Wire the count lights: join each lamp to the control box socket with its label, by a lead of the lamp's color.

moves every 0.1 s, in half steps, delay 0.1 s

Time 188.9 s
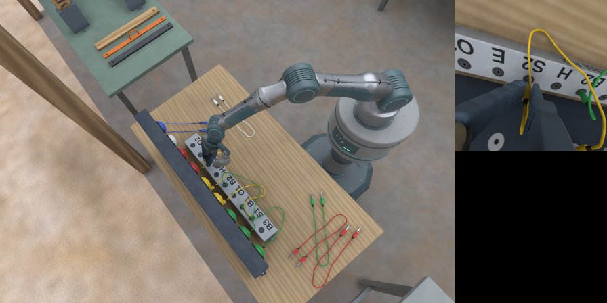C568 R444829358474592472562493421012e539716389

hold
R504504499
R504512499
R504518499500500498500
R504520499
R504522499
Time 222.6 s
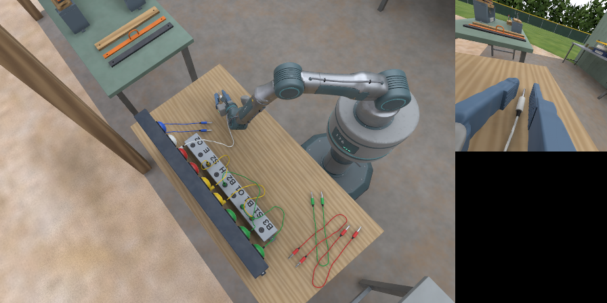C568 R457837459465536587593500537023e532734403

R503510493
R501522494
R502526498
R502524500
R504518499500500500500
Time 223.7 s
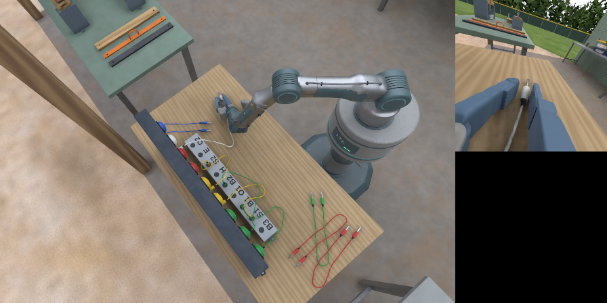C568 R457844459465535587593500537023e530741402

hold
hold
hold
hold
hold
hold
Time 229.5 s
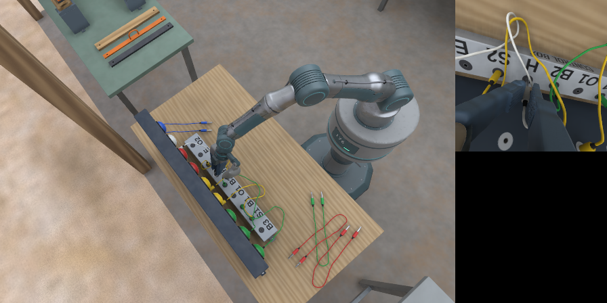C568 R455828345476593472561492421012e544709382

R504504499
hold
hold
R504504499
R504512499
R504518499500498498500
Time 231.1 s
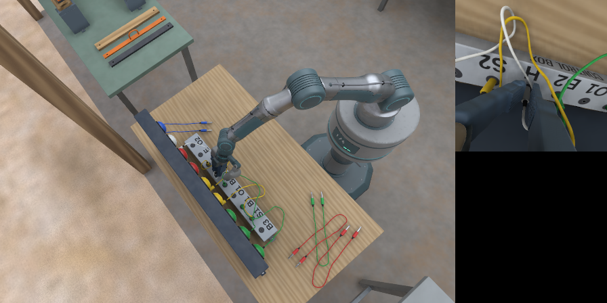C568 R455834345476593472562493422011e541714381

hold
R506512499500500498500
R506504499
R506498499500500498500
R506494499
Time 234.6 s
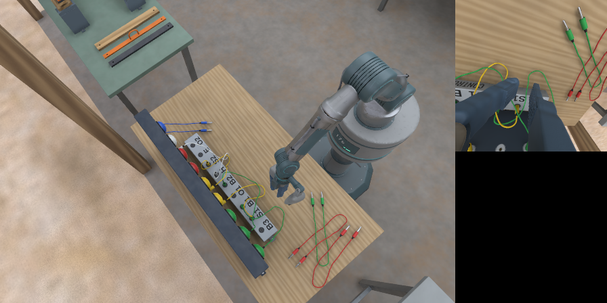C568 R526814314496597476557482420024e578679366

R600508441501494492500
R600508441501494494500
R600510441503492493500
R600510441503492493500
R598512441501492494500
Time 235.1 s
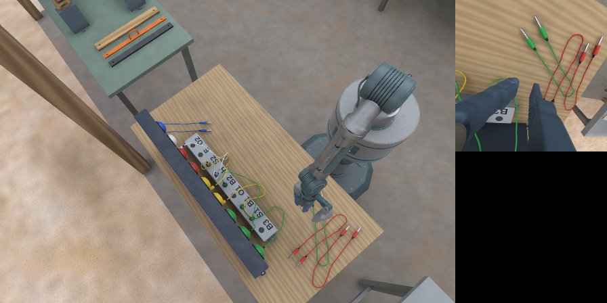C568 R554817297504598479561481423024e590678354

R598514443501492496500
R598516443501492496500
R598518443501492496500
R594526444501492496500
R589536447501492496500
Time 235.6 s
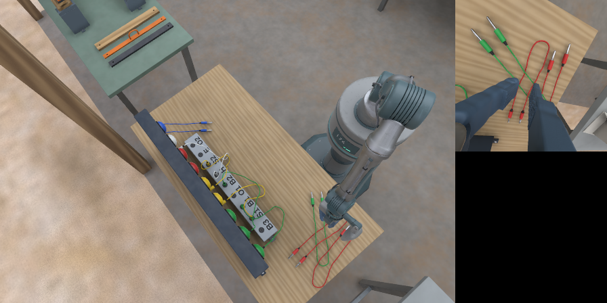C568 R579822282508598482565481427024e600682342

R568548460503492495500
R545558476506494497500
R521558491506498497500
R508548499504500497500
R501530504502500498500
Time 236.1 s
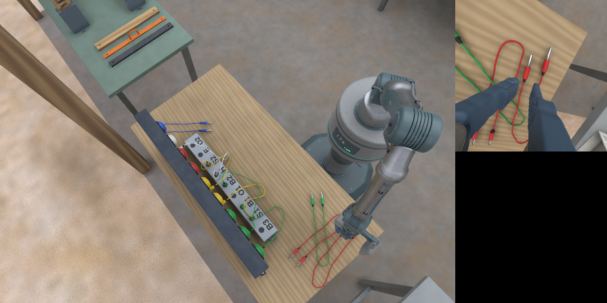C568 R592836274511599487568483429024e602693330

R498516502
R498506502
R500504502
hold
hold
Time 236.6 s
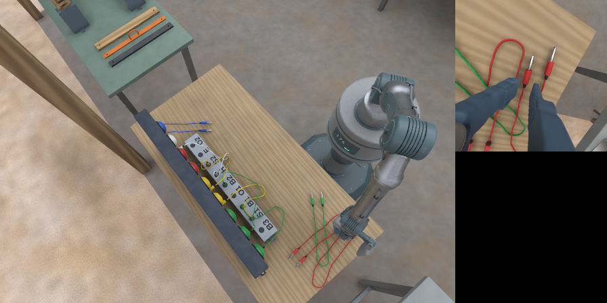C568 R592840274512599488568483429024e602695328

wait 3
R499498504
hold
R499498504
hold
hold
R503518504
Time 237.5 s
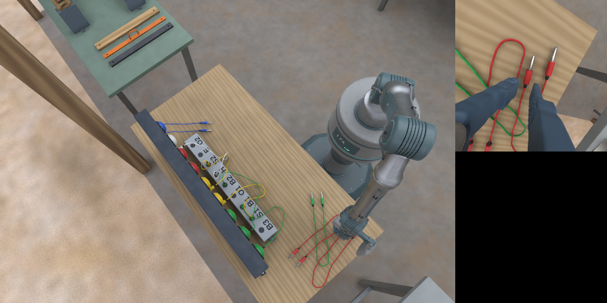C568 R591840275512599488568483429024e601695328

R505536503
R503538504
R500522502
R500512502500500500500
R502510502
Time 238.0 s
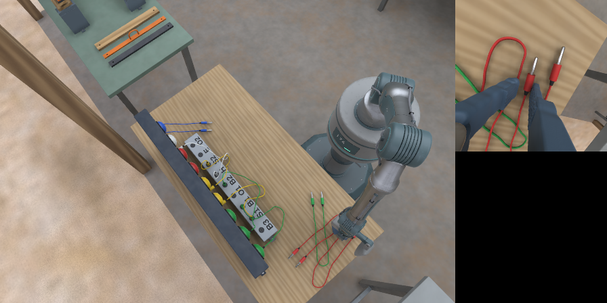C568 R592847275512599488568483429023e600700325

hold
R502510502
hold
hold
R502508502498500498477
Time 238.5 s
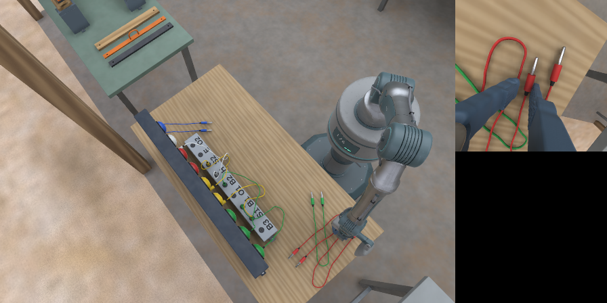C568 R592847275511599489568484428023e601700325

hold
hold
hold
hold
hold
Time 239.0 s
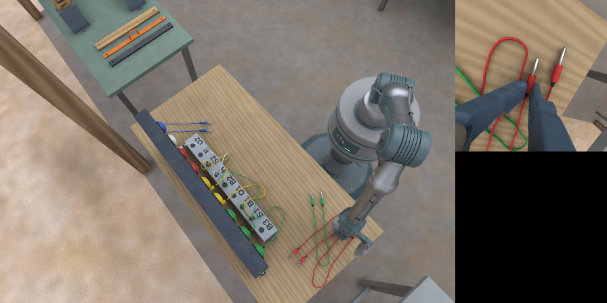C568 R592848275512599488568483429010e600700325

hold
hold
R504492513500496500500
R504482526500492500500
R504482538500488500500
R504488548500484500500
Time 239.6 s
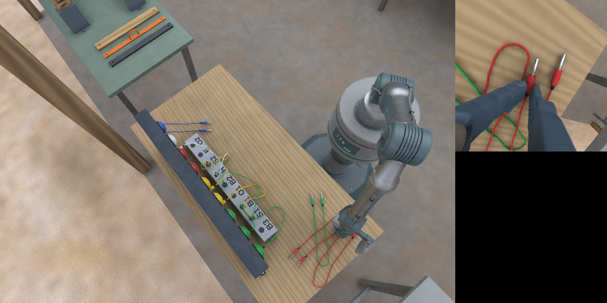C568 R592846279512599489572483432010e600697327

R506496560500478500500
R507498570500476500500
R508498576500474500500
R509498580502472500500
R507498578502472500500
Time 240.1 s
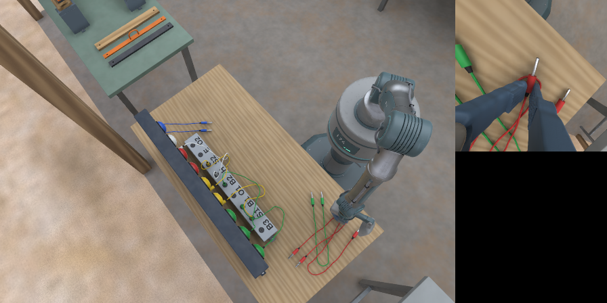C568 R594845296515599491585483449010e598692332

R508498572502476500500
R506504548500484500500
R504508522
R501506506
hold
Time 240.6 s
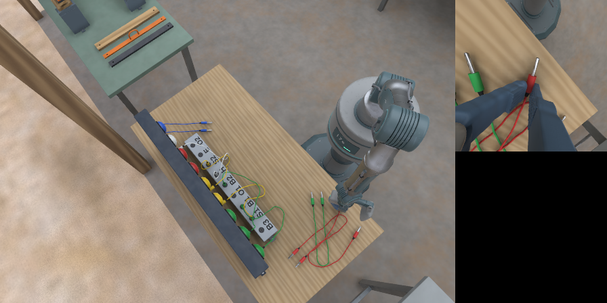C568 R595847306516599493590483460010e596691334

hold
hold
R500496502500500500513
R500492502
R504482501
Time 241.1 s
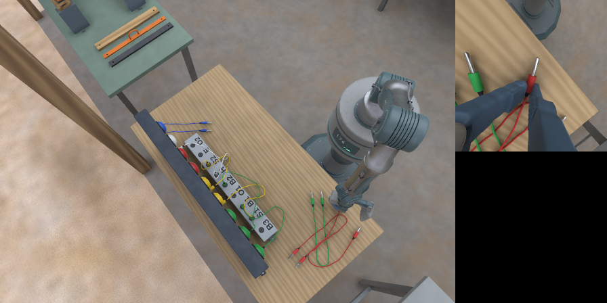C568 R595846306516599494590483460011e597691334

R506470501
R504458501502500498500
R502456502508500497500
R503464504519498493500
R503476508529496491500
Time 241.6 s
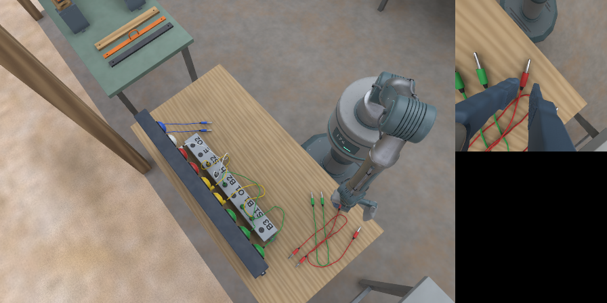C568 R596837306518598499590483459023e600686338

R502482510535496490500
R502482510537496490500
R504482510537498490500
R504484510535498488500
R504484510535496488500
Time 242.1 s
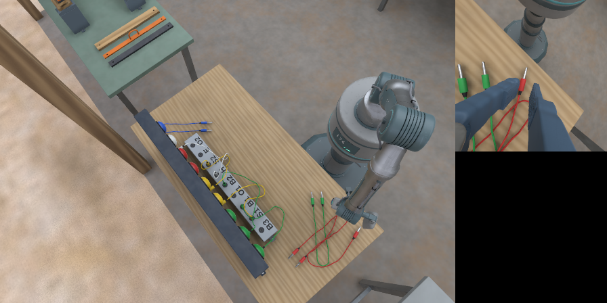C568 R596834307525593528590488457023e599690333

R501482508535496488500
R501480508535496490500
R504482510537498490500
R504484510537496488500
R503488508535496488500
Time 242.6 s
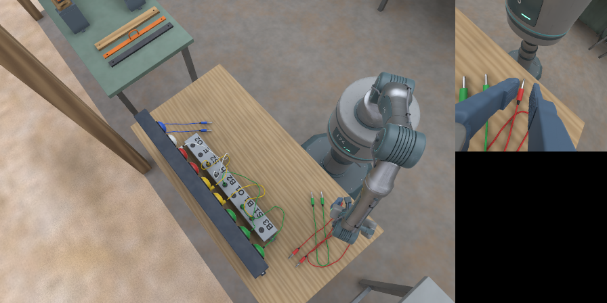C568 R597829309533574558590494457023e597704323

R503496508535496488500
R503502508535498488500
R503506508537498488500
R501506508535498490500
R501508508533496491500
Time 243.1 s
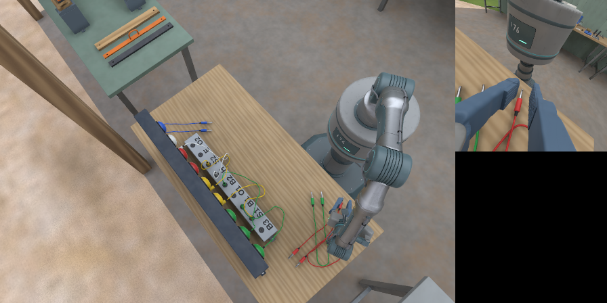C568 R597830310537549579591498458023e595723314

R501510506527496492500
R503518506517498493500
R503524504510500496500
R501522504
R501516504
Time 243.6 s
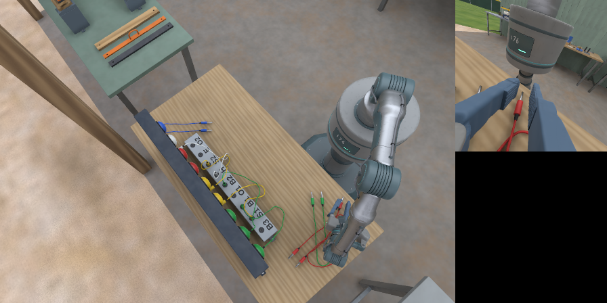C568 R597835310538535586591500459023e594737310

R500508502
R500504502
hold
hold
hold
R496506499
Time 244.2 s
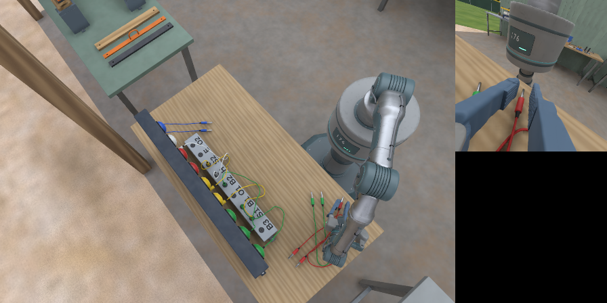C568 R597836310538536585591500459023e594738310

R491514497
R491524497
R498528500
R500526502
R501520504
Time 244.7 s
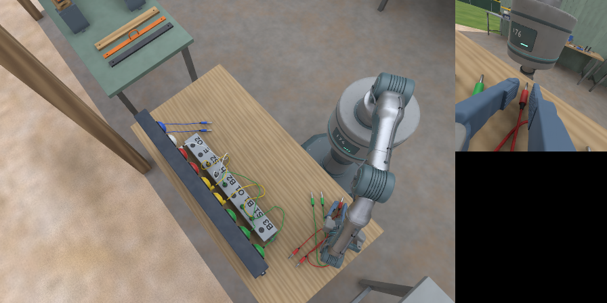C568 R596842309538535585591500459023e593745309

R501512504
R501510504
hold
hold
R501504506505498503477
hold
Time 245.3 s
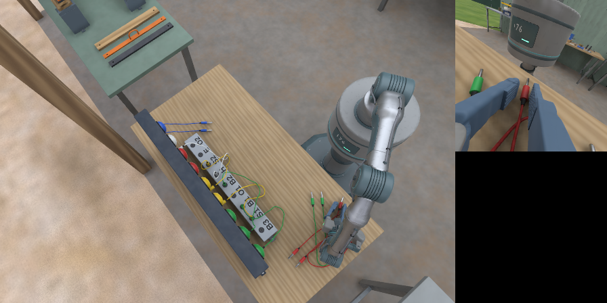C568 R596844309538537584591498459023e593745309

hold
hold
hold
hold
hold
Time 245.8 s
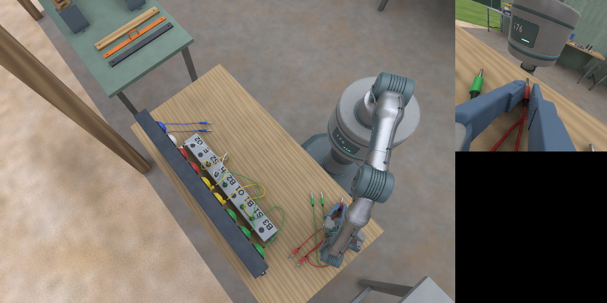C568 R596844309538538584591498460011e593745309

hold
R501480504
R500450502503500504500
R494418491494496503500
R488400478484490503500
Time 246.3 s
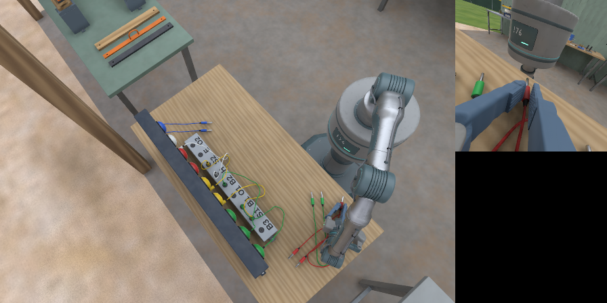C568 R596838309537537585592500460011e594737310

R482400462476482502500
R478410453474476500500
R476422451474472500500
R476432455476470500500
R477438457476468500500
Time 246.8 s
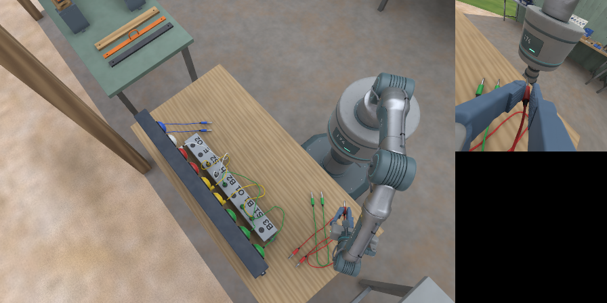C568 R591816298521555580597494478011e601716315

R477442457477466498500
R476440455480466499500
R476440455480466501500
R476440453482464501500
R478440453482464501500
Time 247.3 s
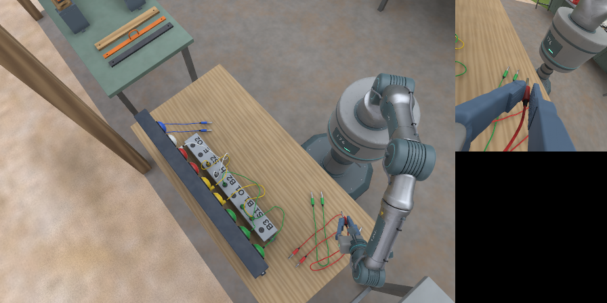C568 R584801285499570571599492510011e608705318

R478436453484464503500
R476432455484464503500
R479428457487462504500
R479426461488462504500
R484420464491462506500
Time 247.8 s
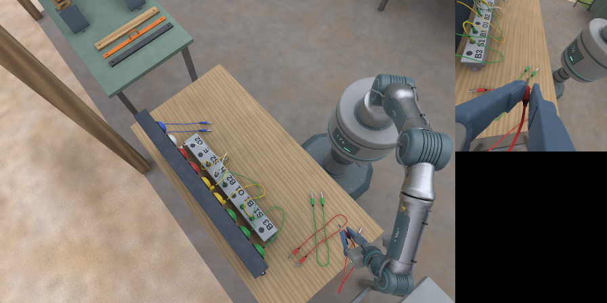C568 R578784273476579557591497542011e614697323

R485416468491462506500
R488414474493460507500
R491412481497460507500
R496410490499460508500
R497408496501462508500
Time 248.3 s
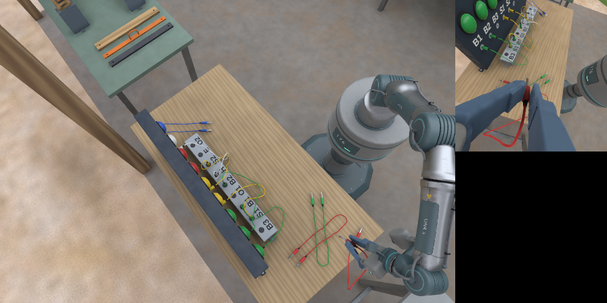C568 R575763265455580540570504571011e620686331

R503408506504462510500
R504410512506462509500
R509412519508462511500
R512414524510464511500
R513418528510464513500
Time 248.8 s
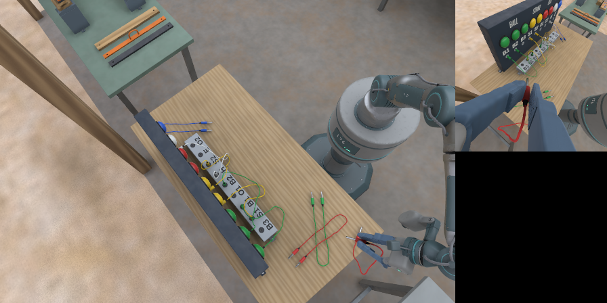C568 R576742266439575526544505589011e625676342

R513418530512464512500
R513416530512464512500
R515416528512466512500
R515416528510466514500
R512418526510468514500
